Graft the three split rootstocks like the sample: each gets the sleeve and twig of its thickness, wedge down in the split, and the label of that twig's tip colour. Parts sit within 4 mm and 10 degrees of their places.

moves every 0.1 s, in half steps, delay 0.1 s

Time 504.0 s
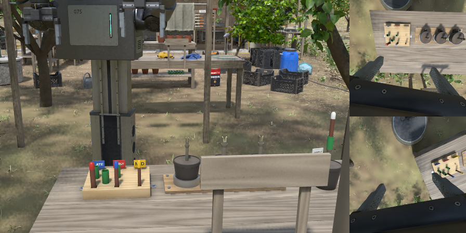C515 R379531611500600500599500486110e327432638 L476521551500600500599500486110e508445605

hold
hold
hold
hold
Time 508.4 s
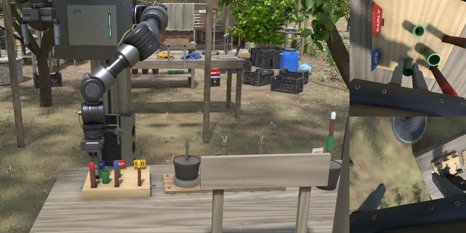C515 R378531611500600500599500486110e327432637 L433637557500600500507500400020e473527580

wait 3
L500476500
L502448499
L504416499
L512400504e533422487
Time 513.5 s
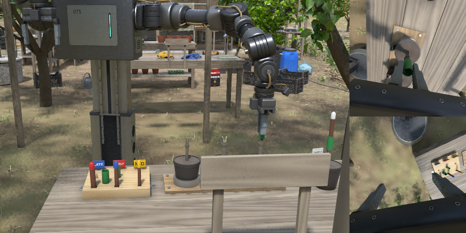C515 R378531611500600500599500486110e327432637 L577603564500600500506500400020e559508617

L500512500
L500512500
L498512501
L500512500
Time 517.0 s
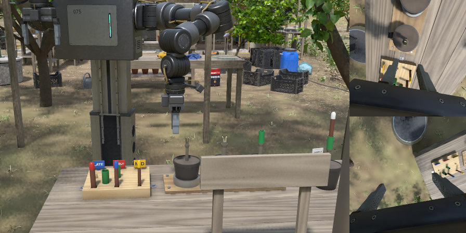C515 R378531611500600500599500486110e327432637 L499599554500600500507500400043e539506596

Re500500500 L379502486e409498448
L379504486e406488451
L381504485e402494456
L381510485e398506461
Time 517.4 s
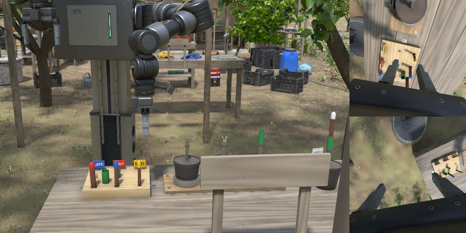C515 R378531611500600500599500486110e327432637 L474599551501600500507500400043e521505586

L383522485
L393544488
L408568490
L431590491
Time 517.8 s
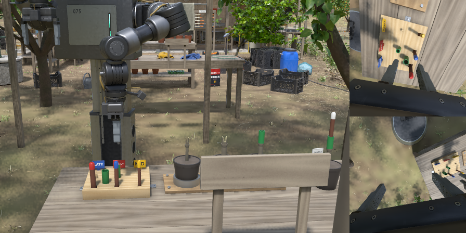C515 R378532611500600500599500486110e327432637 L450607548501600500507500400043e495511578

L455600494
L476594497
L490576500
L500542500
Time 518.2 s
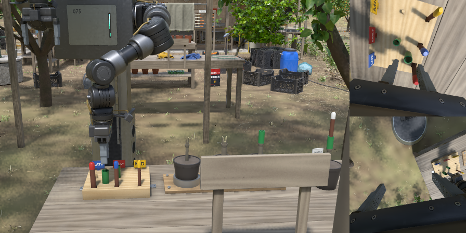C515 R378531611500600500599500486110e327432637 L443625548500600500507500400043e484525579

L503516501
hold
hold
L500522500
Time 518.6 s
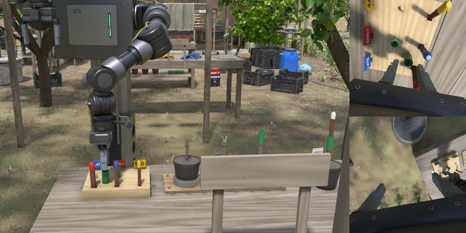C515 R378531611500600500599500486110e327432637 L443627548500600500507500400043e484526579

L501542497
L501552497
L498542497
L500526500
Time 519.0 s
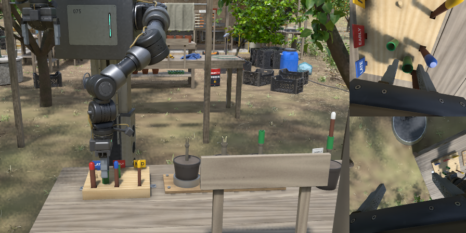C515 R378531611500600500599500486110e327432637 L443635547500600500507500400043e481531580

hold
hold
L500500500500500500478
L500500500
hold
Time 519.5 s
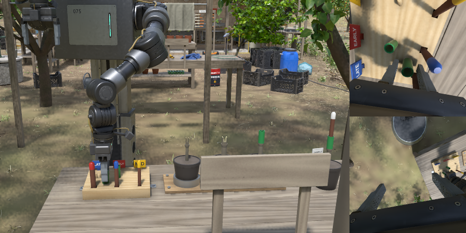C515 R378531611500600500599500486110e327432637 L443637547500600500507500400043e480533581

hold
hold
hold
hold
L500500500500500500496
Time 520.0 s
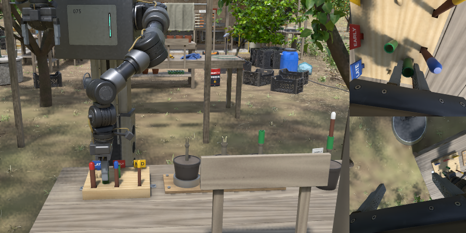C515 R378531611500600500599500486110e327432637 L443638547500600500507500400024e480533581

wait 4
L500474500
L500444500
L503410501
L511394502
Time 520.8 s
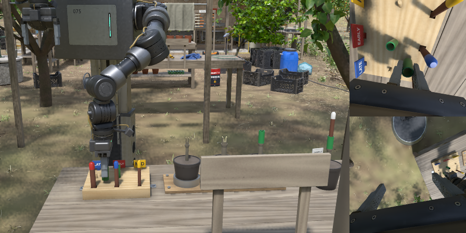C515 R378532611500600500599500486110e327432637 L443631547500600500507500400024e484527580

L524384503
L539388507e559422494
L561400511e573424501
L582418514
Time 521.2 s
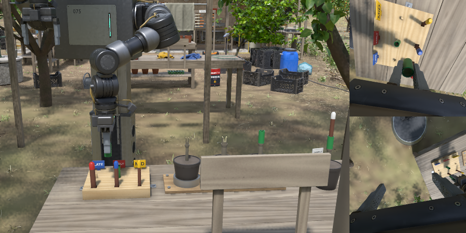C515 R378532611500600500599500486110e327432638 L448608548500600499507499400024e496512579

L604444514e598446520
L615468516e597454528
L619486518
L619492518
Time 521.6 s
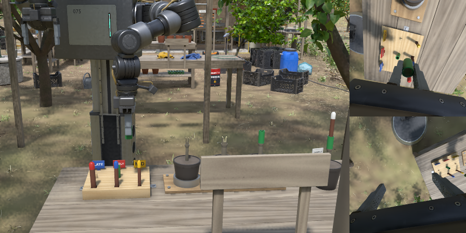C515 R378531611500600500599500486110e327432637 L466598550500600500507500400024e511504582

L619496518
L621496517
L621496517
L622496519e579490555
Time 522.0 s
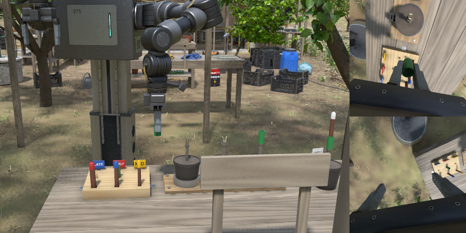C515 R378531611500600500599500486110e327432637 L493597554500600500507500400024e535502594

L622496519e573490557
L621496517
L619498518
L621498517
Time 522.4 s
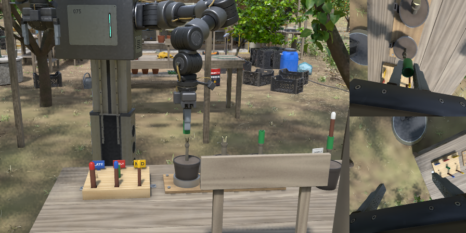C515 R378532611500600500599500486110e327432637 L517596558500600500507500400024e549501605

L618502516
L609506515
L581516512
L552522508
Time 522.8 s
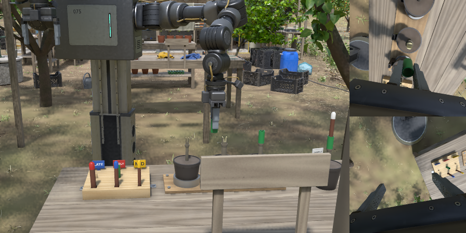C515 R378531611500600500599500486110e327432637 L538597561500600500507500400024e555502613

L522518504
hold
hold
hold
